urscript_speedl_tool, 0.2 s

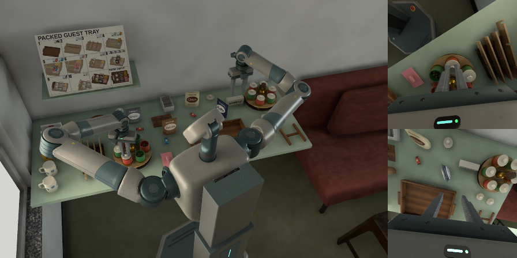R 295 1315 1450, 0 100 1, 93 0 36, 58. L -302 1446 1086, 0 100 -1, -100 0 9, 15. Base. Camera 1558, 3 75 66, 100 -4 0

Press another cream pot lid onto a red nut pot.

speedl(in_tool([0.000, 0.000, 0.000, 0.00, 0.00, 0.00]), a=5) # right
rq_move(139) # right
speedl(in_tool([-0.005, 0.001, 0.022, 0.00, 0.00, 0.00]), a=5) # left
rq_move(240) # left
set_base([0.000, 0.000, 0.00])
